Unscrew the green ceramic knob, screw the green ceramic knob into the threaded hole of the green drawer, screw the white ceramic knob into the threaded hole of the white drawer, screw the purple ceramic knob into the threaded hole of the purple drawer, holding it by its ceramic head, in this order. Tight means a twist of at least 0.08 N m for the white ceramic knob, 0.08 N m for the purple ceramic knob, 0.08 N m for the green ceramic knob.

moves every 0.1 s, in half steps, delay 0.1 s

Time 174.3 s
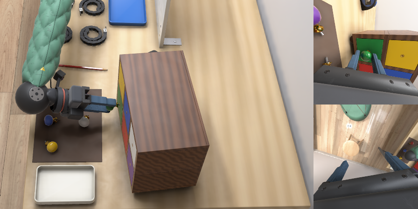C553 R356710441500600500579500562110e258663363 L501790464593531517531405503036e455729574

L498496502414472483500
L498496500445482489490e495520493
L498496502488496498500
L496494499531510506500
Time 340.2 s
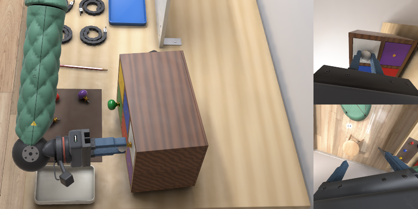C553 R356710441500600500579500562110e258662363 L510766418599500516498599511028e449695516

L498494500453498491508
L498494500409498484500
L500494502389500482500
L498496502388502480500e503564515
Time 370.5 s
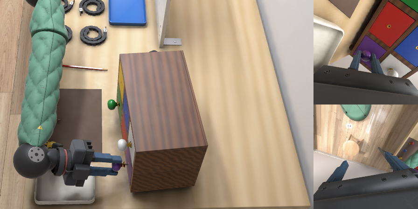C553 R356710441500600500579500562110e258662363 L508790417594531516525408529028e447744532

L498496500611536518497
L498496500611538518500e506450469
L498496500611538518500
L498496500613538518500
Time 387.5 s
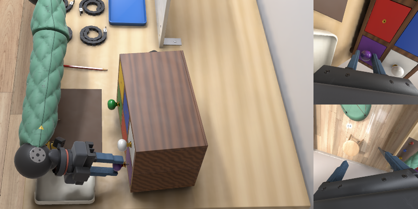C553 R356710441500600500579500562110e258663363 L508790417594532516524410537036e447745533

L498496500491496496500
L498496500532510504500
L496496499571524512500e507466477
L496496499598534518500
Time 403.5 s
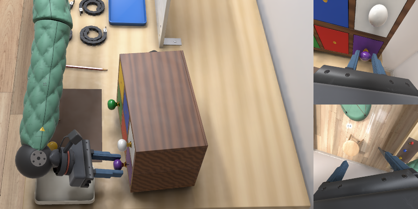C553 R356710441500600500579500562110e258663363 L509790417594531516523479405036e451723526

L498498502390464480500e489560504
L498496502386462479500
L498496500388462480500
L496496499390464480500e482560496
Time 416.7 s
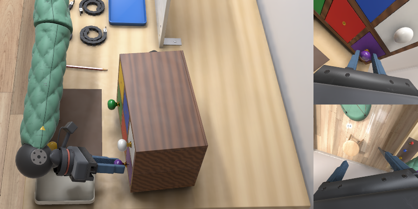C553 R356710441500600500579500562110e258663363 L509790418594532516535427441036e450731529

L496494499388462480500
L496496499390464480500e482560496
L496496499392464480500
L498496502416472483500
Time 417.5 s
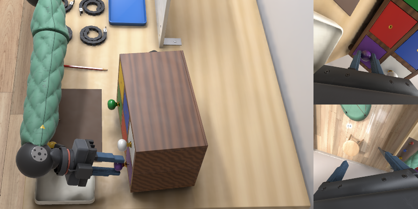C553 R356710441500600500579500562110e258663363 L509790418594531516524410536028e447744533

L496496499599534516500e508456471
L496494499612538520500
L498494500613536518500
L498494500613538518500e503452466
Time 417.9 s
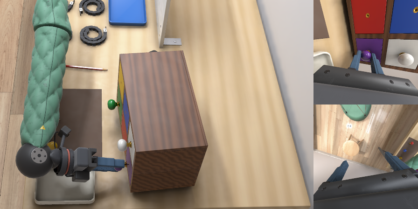C553 R356710441500600500579500562110e258663363 L509790418594531516535417458028e449734530

L498494500613538518500
L498492500613538518500
L500492500611538516500e497454463
L500492500611538516500e496452460
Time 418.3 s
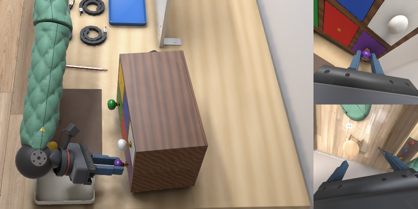C553 R356710441500600500579500562110e258663363 L509790418593532517523482404029e451722526

L500492498613538518500e493454462
L500492498611538518500e492458460
L498492498611540518500e491458455
L498494498612540520500e489458455
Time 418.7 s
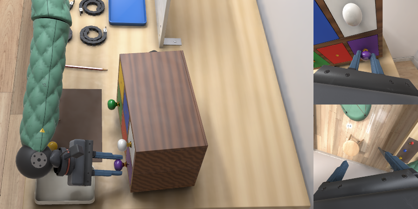C553 R356710441500600500579500562110e258663363 L509790418594530516494560420029e450711520

L498494498612538520500
L496494497610538520500
L496494497611538518500
Re506510499 L496494497611538518500e478462447
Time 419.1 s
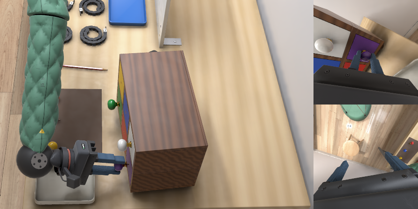C553 R356710441500600500579500562110e258663363 L509790418594531516470595495028e449700514

L496494497596532517508
L496494499522506504500
L496494499437480489500
L496494501396466481500
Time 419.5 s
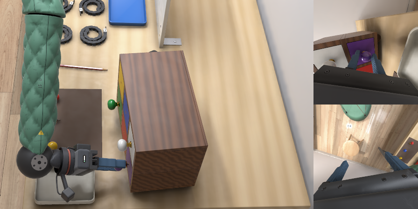C553 R356710441500600500579500562110e259663363 L509790417594531516466593513036e448697512

L498496502388462480500e505562515
L498496502386462479500
L498496500388464480500
L498496502390464480500
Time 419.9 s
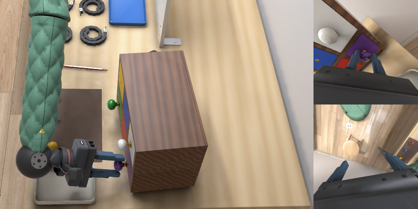C553 R356710441500600500579500562110e258663363 L509790417594531516487573433036e450708519

L496496501390464480500e498562512
L498498502388462480500
L498496500390464480500
L496498501388462480500e491564502
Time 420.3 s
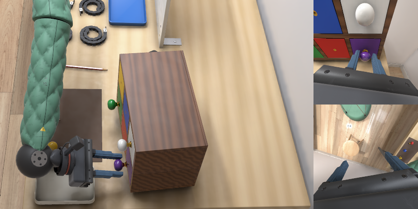C553 R356710441500600500579500562110e258663363 L509790417594532516517500401036e451720525

L498496502388462480500
L498496500388464480500
L498496502388464480500e487560502
L496496501388462480500
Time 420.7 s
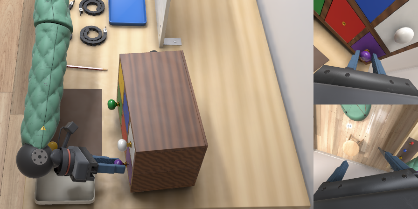C553 R356710441500600500579500562110e258663363 L509790418594532516535427441036e450731529

L496494499388462480500
L496498499390464480500e482558498
L498496500394466481500
L498496500415472485500
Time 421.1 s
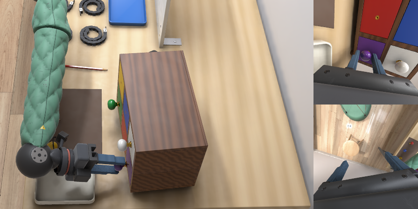C553 R356710441500600500579500562110e258663363 L509790418594532516527407523036e448742532

L496496501445482489490
L496494499489496496500
L498496500532512504500
L498496500573524513500e505466475
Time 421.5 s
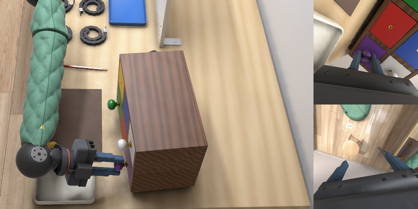C553 R356710441500600500579500562110e258663363 L509790418594531516524410537028e447745533

L498496500601534516500
L498494500609536518497
L498494500613536518500e504452468
L498494500613538518500
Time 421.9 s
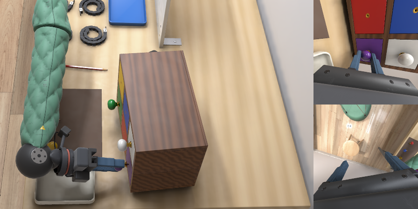C553 R356710441500600500579500562110e258663363 L509790418594531516535416458028e449734530

L498494500613538518500e501452464
L498492500613538518500
L498492500613538518500
L500492500611538518500e496452458
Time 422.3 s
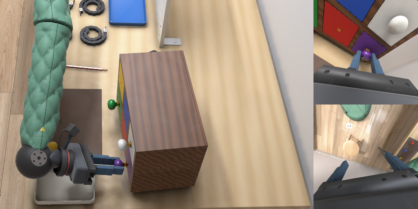C553 R356710441500600500579500562110e258663363 L509790418594531516523482404029e451723526

L500492500613538518500
L500492498613538518500
L498494498613540518500
L498494498615540519500e488458457
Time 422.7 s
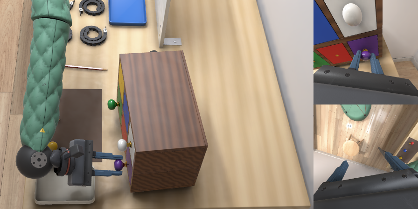C553 R356710441500600500579500562110e258663363 L509790418594531516494560420028e451711521

L500494498612538520500
Re504510499 L498494498614538521500e482456449
L498494498611538518500
L498494498613538518500
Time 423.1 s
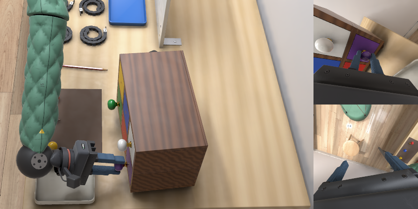C553 R356710441500600500579500562110e258663363 L509790418594531516470595494028e448700514

L498494500606536519500
L498494500565522511500
L498494500524508503500
hold
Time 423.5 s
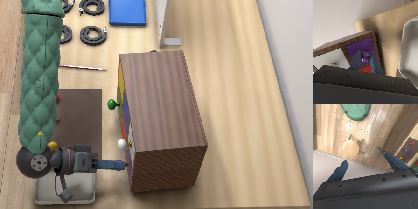C553 R356710441500600500579500562110e259663363 L509790418594531516465582545028e446694509

hold
L498494500453486493508e500530498
Re500506498 L498494500407470484500
L498494502390464480500
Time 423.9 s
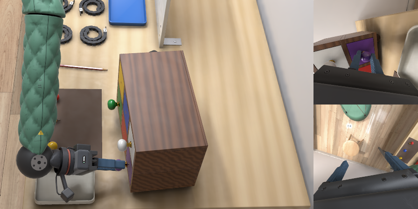C553 R356710441500600500579500562110e258663363 L509790417594531516467593513036e448697512

L498496502388464480500
L499498504386462479500
L498496502388464480500
L498496502390464480500e500560512
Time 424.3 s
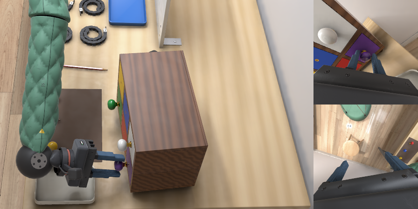C553 R356710441500600500579500562110e258663363 L509790417594531516487573433036e450709519

L496496501387464482500
L498496500390464480500
L498498502390462480500e493564505
L496498499388462480500
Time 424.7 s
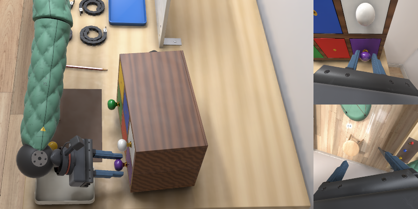C553 R356710441500600500579500562110e258663363 L509790417594531516517500401036e451719525

L498496502388464480500
L498496502390464480500e489560504
L498494502390464480500
L496494499388462480500
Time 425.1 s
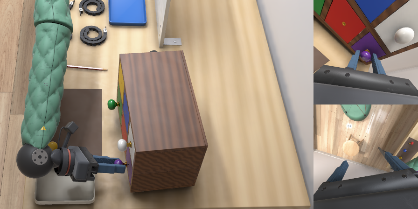C553 R356710441500600500579500562110e258663363 L509790418594531516535426442036e450731529

L496498501390464480500e482562496
L496498499388464480500
L496496499392466480500e480556496
L496496499413472485500
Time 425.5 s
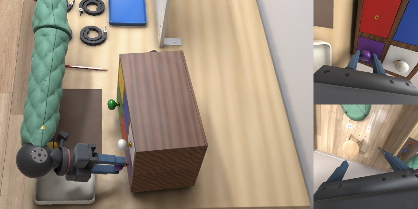C553 R356710441500600500579500562110e258663363 L509790418594531516527407523036e447742532

L498494500445482489490
L498496502490496498500
L498496502532510504500
L498496502571524512500e505470475
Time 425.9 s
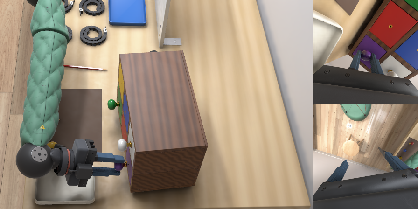C553 R356710441500600500579500562110e258663363 L509790417594531516524410536028e447744532

L498496502598532518500
L498496502611538518497e508450469
L498494500613538518500
L498494500613538518500
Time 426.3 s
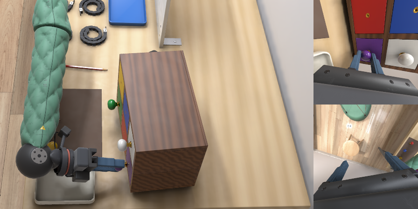C553 R356710441500600500579500562110e258663363 L509790418594531516535417457028e450733530

L498494500611536518500e501452465
L498492500611538516500
L498492500611538516500
L500492500613538518500
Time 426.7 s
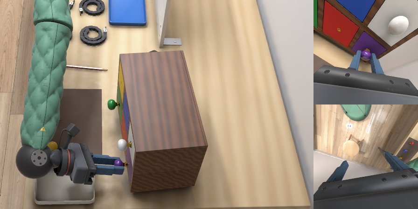C553 R356710441500600500579500562110e258663363 L509790418594531516523481404029e451722526

L500492500613538518500e494456460
L498492498611538518500e491454453
L498492498611538518500e489454453
L498494498610538520500e488460457
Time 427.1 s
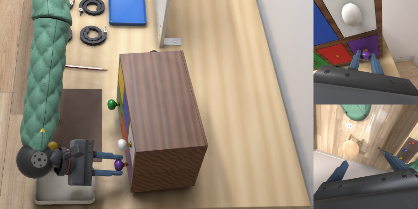C553 R356710441500600500579500562110e258663363 L509790418594531516494560421029e450710520

L498494498610538520500
L496494497611538518500
L496494497613538518500e480460447
L496494497611536518500
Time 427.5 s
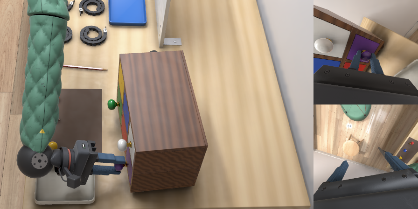C553 R356710441500600500579500562110e258663363 L510790418594531516470595494028e449700514

L496494497596532517508
L496494497520506504500
L496494499437480489500
L496496501394466481500
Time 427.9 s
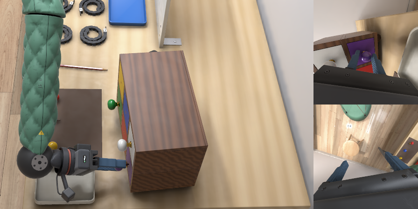C553 R356710441500600500579500562110e259662363 L509790417594531516466593513036e448698512

L498496502388464480500e505562513
L498496502388464480500
L496496499388462480500
L498498502390464480500
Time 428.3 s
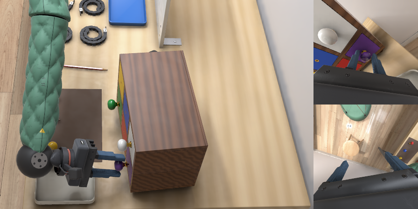C553 R356710441500600500579500562110e258662363 L509790418594531516487573433036e450708519

L498496500388464480500e498562510
L498496502388462480500
L496496499388464480500
L496498501386464479500e493562507
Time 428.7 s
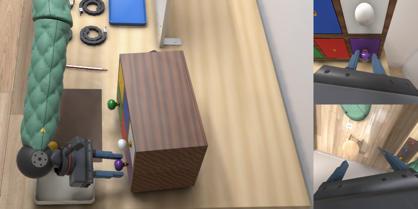C553 R356710441500600500579500562110e258663363 L509790417594531516517499401036e451720525

L498496502390464480500
L498494502389462482500
L498498502387462482500
L496496499388464480500e485558501
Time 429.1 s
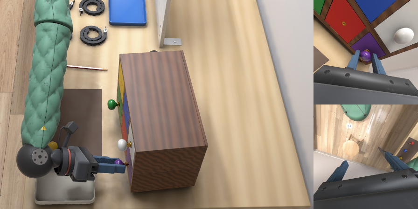C553 R356710441500600500579500562110e258663363 L509790418593532516535427442036e450731529

L496496499388464480500
L496494499388462480500
L496498501394464481500e479562492
L496496499418472484500
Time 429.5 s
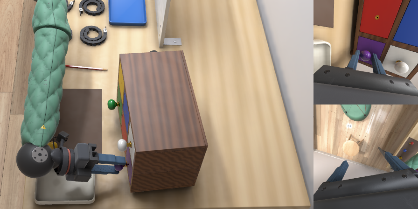C553 R356710441500600500579500562110e258663363 L509790418594532516528407523036e447742532

L498496500445482489489
L498496502488498498500
L498496502530512504500
L498496502571524512500e505466475
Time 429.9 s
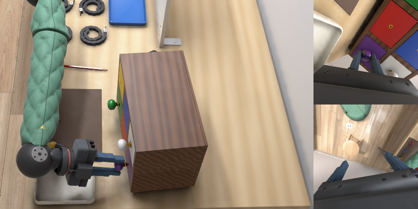C553 R356710441500600500579500562110e258663363 L509790417594531515524410536028e447745533

L498496502601532516500
L498496502611536518500
L498494502613538518500e506452469
L498494500611536518500
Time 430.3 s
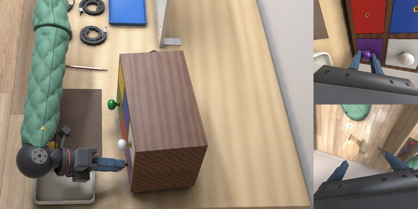C553 R356710441500600500579500562110e258663363 L509790418594532516535417457028e450733530

L498494500611536518500
L498492500613538518500e499452463
L498492500611538518500e498450461
L498492500611538516500e495454462
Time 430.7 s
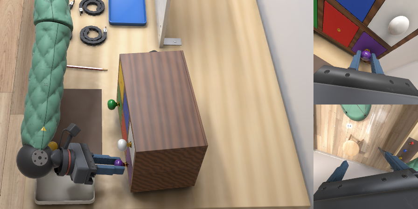C553 R356710441500600500579500562110e258663363 L509790418593532517523481405029e451722526

L500492498615540519500e493456462
L500492498615540519500e492456460
L498494498611538518500e489456455
L496494497611538518500
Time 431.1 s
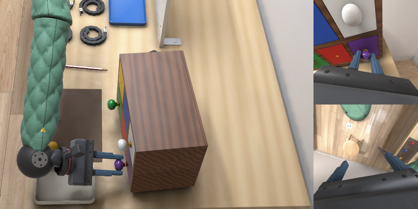C553 R356710441500600500579500562110e258663363 L510790418594531516494560420029e450710520

L496494497612538520500
L496494497612538520500
L496494497610538520500
Re504510499 L496494499613538518500e478464447
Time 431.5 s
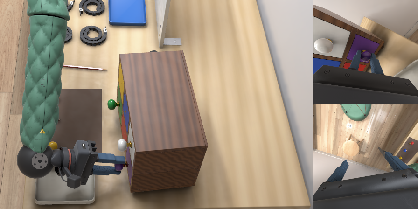C553 R356710441500600500579500562110e258663363 L510790418594531516472594484028e449702516

L496494499605536517500
L496494499567522511500
hold
L498492500504502499500
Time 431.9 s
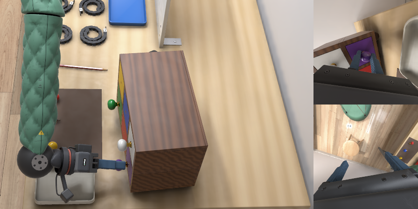C553 R356710441500600500579500562110e258663363 L510790418593532516464582545028e446693509

hold
hold
L496494499453484491508
L496494499407470484500
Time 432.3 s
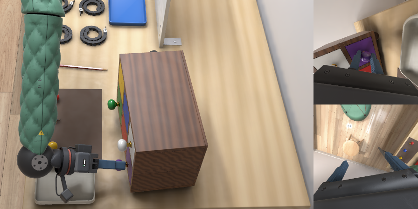C553 R356710441500600500579500562110e258663363 L510790418594531516465588533028e447695510

L498494500390464480500e507562516
L498496502388464480500
L498498502388464480500
L498498502390464480500e502564513
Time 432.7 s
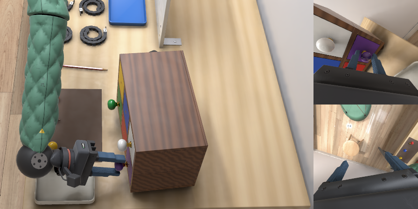C553 R356710441500600500579500562110e258663363 L509790417594531516480585450036e450705518

L498498502388462480500
L498496500388462480500
L498496502390464480500e496562509
L498496502388464480500
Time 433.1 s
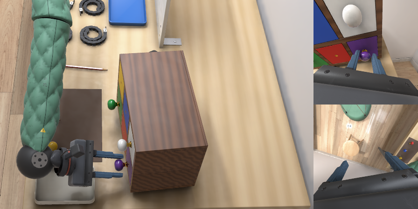C553 R356710441500600500579500562110e258663363 L510790418594531516510520403036e451716523

L496496501388464480500
L498496502390464480500e491562506
L498496502388462480500
L496496499390464480500e486562497
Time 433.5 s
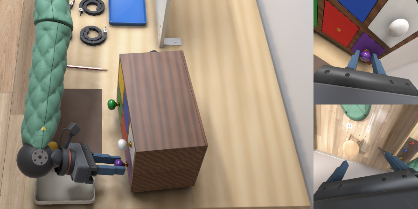C553 R356710441500600500579500562110e258663363 L510790418594531516532442425036e450728528

L496498499386464479500
L496496499386464479500e484560499
L496496501385462481500
L496494499392464480500
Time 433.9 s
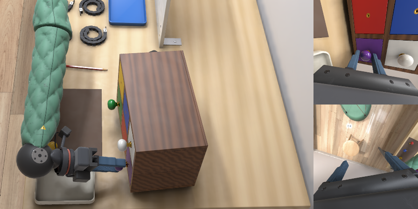C553 R356710441500600500579500562110e258663363 L509790418594532516531405504036e448739532

L498496500417472485500e482546490
L498496500447482489489
L498494502489498496500
L496498501532512504500
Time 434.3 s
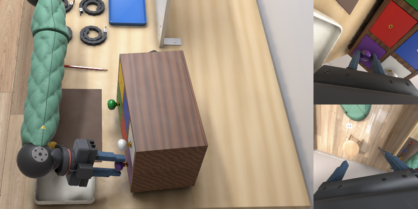C553 R356710441500600500579500562110e258663363 L509790417594531516521413544028e447745533

L496496501573524513500e505468476
L496496501600532518500
L498496502611536518500
L498494502611536518500e504452468
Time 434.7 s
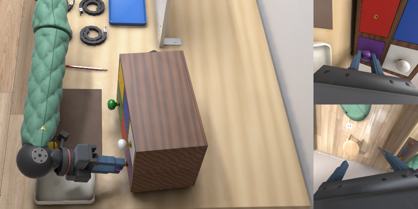C553 R356710441500600500579500562110e258663363 L509790417594531516534408479028e449737531

L498494502613538518500
L498494500611538518500
L498492500613538517500e499450465
L498492500613538517500e496450456
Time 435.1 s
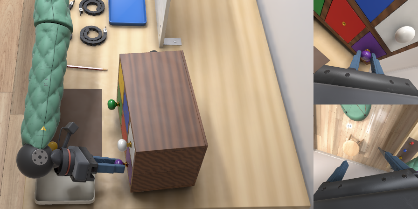C553 R356710441500600500579500562110e258663363 L509790418594531516528462412029e451725527

L500492500613538518500e496454460
L500492498613538518500e493458462
L500492498613540518500e492460458
L498494498611538518500e489458455
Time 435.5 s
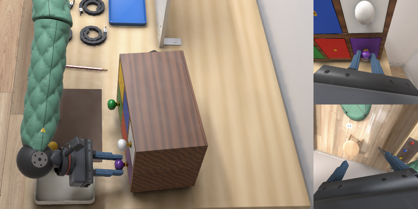C553 R356710441500600500579500562110e258663363 L509790418594531517502543410029e451713522

L498494498610538520500
L498494498612538520500
L496494497610538520500
L496494497611538518500e482462449
